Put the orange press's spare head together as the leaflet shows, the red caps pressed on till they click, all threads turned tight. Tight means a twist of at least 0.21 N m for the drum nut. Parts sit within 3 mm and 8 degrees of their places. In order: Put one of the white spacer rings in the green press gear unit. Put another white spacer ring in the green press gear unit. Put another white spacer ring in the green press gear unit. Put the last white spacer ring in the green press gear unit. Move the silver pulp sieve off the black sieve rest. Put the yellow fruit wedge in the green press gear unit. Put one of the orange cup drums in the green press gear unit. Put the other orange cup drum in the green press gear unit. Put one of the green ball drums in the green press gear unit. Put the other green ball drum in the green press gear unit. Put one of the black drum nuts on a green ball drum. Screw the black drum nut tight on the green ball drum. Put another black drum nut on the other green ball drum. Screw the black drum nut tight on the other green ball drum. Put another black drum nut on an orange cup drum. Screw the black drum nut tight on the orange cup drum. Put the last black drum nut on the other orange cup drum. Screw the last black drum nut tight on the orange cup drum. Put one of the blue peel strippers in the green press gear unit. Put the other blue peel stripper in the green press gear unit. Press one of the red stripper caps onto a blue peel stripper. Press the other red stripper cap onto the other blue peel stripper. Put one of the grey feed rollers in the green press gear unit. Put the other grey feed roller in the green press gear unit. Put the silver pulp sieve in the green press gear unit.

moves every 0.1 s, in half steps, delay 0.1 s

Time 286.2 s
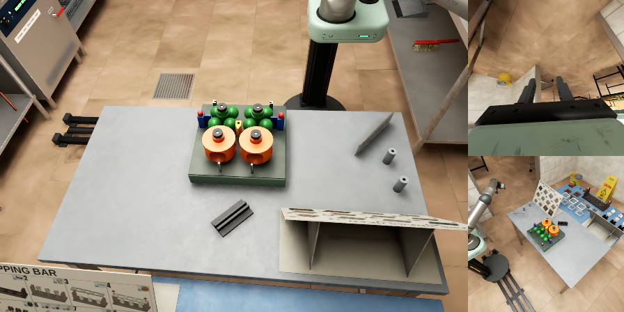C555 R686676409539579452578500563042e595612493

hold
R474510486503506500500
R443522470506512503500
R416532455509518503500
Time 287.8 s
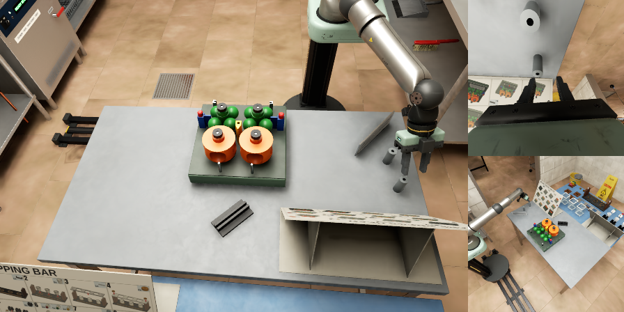C555 R614706372505590457600499510042e583639483

R486506492
hold
hold
hold
hold
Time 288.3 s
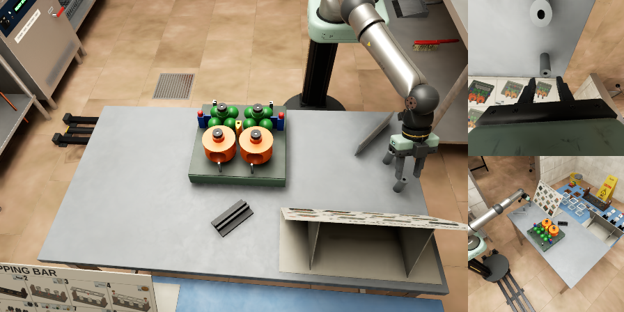C555 R611707370504590456600500507042e585642482

hold
hold
hold
R499498499
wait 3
R500516500
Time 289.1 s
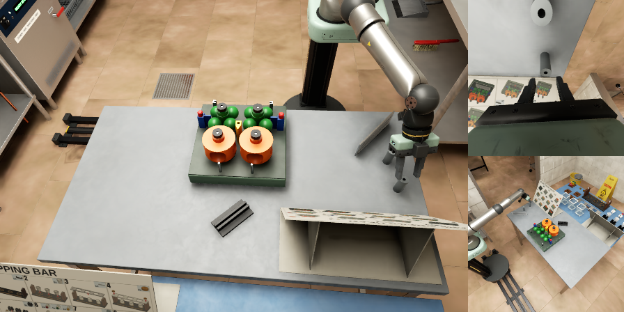C555 R611707370504590456600500508042e585642482

R499532499
R499538499
R500532500
R500522500
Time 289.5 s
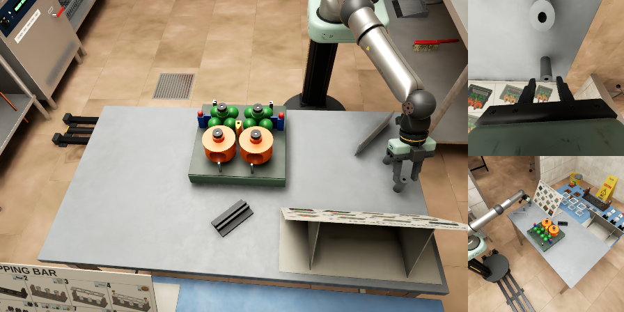C555 R611712370504590456600500507042e585645482

R500512500500500500473
hold
hold
hold
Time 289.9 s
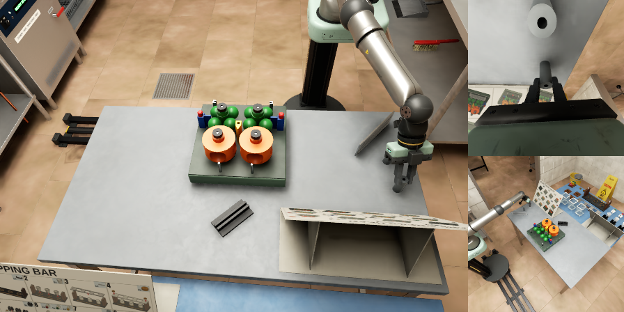C555 R611715370504590456600500507024e585646481

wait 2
R490472502
R475444503500502500500
R445424505
R421424507501504499500
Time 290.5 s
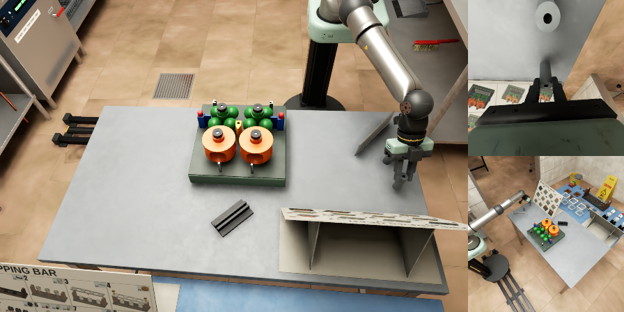C555 R607707370503590456600500507024e581640483

R424432507
R444450506500502500500e465480513
R472474503
R490492502
